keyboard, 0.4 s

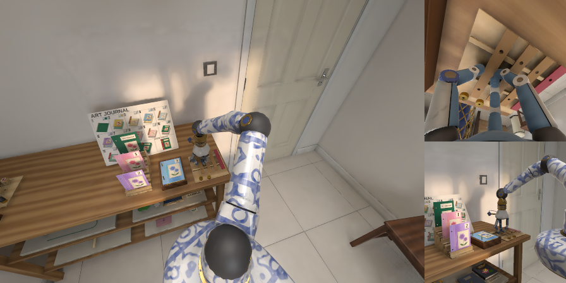R -58 756 607, 0 100 1, 95 -1 30, 12, tips 0 -30 146, 6 2 147, -5 2 147. Base. Camera 1601, 0 70 71, 100 0 0

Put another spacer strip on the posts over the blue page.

> a26 r32 s9 x2
